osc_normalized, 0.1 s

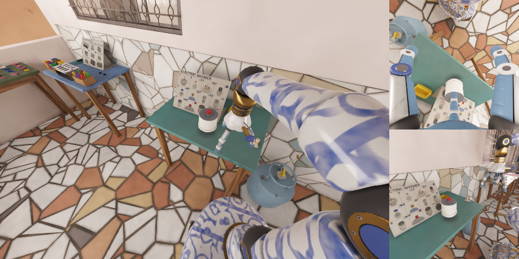R 368 141 1105, 0 0 -100, 0 100 0, 142, tips 0 -82 147, 71 41 147, -71 41 147. Base. Camera 11 175 1528, 63 22 -75, 33 -94 0

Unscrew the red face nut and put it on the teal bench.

[0.000, 0.000, 0.000, 0.000, 0.000, 0.000, -1.00, 0.000, 0.000, 0.000, 0.000, 0.000, 0.000, 0.000, 0.000, 0.000, 0.074, 0.043, 0.000]
